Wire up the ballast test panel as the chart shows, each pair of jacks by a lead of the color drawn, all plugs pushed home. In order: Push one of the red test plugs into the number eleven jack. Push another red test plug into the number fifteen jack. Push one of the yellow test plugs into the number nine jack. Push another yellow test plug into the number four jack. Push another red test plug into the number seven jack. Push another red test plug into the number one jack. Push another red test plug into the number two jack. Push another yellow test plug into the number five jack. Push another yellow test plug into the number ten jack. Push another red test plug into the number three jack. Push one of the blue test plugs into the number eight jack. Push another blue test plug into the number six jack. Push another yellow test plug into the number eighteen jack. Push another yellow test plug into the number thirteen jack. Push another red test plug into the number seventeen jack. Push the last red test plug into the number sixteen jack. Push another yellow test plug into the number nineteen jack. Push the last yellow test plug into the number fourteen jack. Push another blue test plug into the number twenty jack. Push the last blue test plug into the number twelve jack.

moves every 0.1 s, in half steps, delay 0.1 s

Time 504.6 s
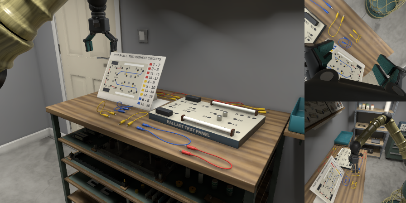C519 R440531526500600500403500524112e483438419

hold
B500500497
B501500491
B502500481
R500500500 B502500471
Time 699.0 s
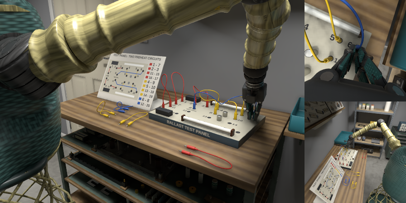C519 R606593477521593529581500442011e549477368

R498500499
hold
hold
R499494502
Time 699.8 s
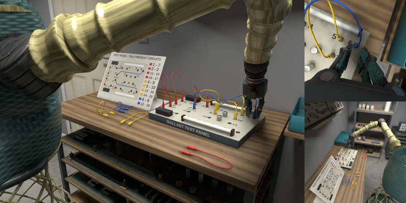C519 R605587475520594528581500442026e548475365

R474388471495498504500e471466445
R464388474490498508500e471462460
R444396480483498511500e472456477
R421414486480498513500
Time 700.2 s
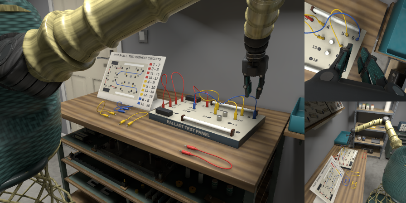C519 R599563469517596524582500443026e542468353

R398448498478498515500
R385480511478496515500
R381504517478496515500
R381516520478498515500e495468552
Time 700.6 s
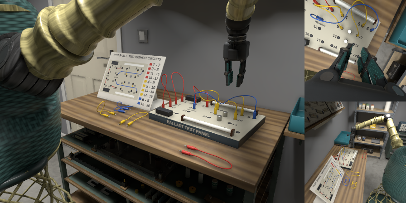C519 R576554469507599510583500445026e537457355

R381522520478498515500
R381524520478496515500
R382522523480496516500
R380522522480498516500
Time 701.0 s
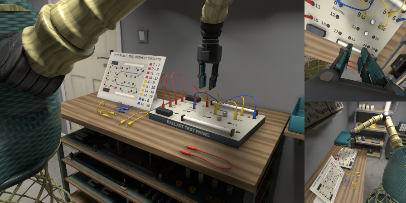C519 R551558473497600494584499447026e535450367

R381522520478498515500
R380524522478496515500e496488583
R382524523480496513500e496494586
R383524521480498513500
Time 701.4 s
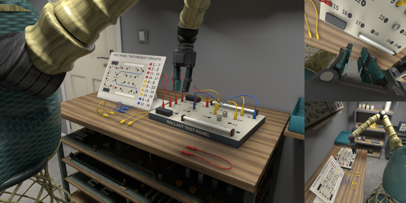C519 R526563477488597479586499448026e533445384

R383522521478498515500
R380524522478498515500
R381524525481498514500
R382526523481498514500
